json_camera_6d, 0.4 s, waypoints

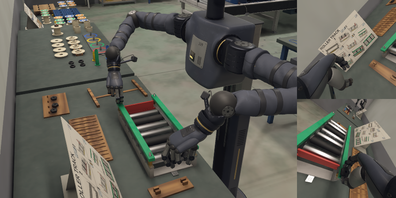R -141 1 1469, 1 88 47, 14 47 -87, 27, tips 14 26 124, 24 68 125, 7 69 125, -10 43 56, -22 42 51. L 93 184 896, 1 87 49, 99 -6 8, 33, tips 15 -23 124, 23 -70 125, 6 -71 125, -10 -41 66, -21 -40 60. Base. Camera 830, -2 -87 -49
{"right": {"position": [-0.141, 0.001, 1.469], "rotation": [0.990, -0.072, 0.117, 0.138, 0.467, -0.874], "gripper": 0.027, "thumb": [0.014, 0.026, 0.124], "index": [0.024, 0.068, 0.125], "middle": [0.007, 0.069, 0.125], "ring": [-0.010, 0.043, 0.056], "little": [-0.022, 0.042, 0.051]}, "left": {"position": [0.093, 0.184, 0.896], "rotation": [-0.103, -0.482, 0.870, 0.995, -0.061, 0.083], "gripper": 0.033, "thumb": [0.015, -0.023, 0.124], "index": [0.023, -0.070, 0.125], "middle": [0.006, -0.071, 0.125], "ring": [-0.010, -0.041, 0.066], "little": [-0.021, -0.040, 0.060]}, "base": [0.000, 0.000, 0.000]}

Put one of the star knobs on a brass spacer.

{"right": {"position": [-0.141, 0.002, 1.470], "rotation": [0.940, 0.162, -0.301, -0.342, 0.450, -0.825], "gripper": 0.013, "thumb": [0.018, 0.037, 0.122], "index": [0.023, 0.062, 0.124], "middle": [0.007, 0.064, 0.124], "ring": [-0.010, 0.043, 0.056], "little": [-0.021, 0.042, 0.051]}, "left": {"position": [0.093, 0.184, 0.896], "rotation": [-0.103, -0.481, 0.871, 0.995, -0.061, 0.084], "gripper": 0.033, "thumb": [0.015, -0.024, 0.124], "index": [0.023, -0.070, 0.125], "middle": [0.006, -0.071, 0.125], "ring": [-0.010, -0.041, 0.065], "little": [-0.021, -0.040, 0.059]}, "base": [0.000, 0.000, 0.000]}
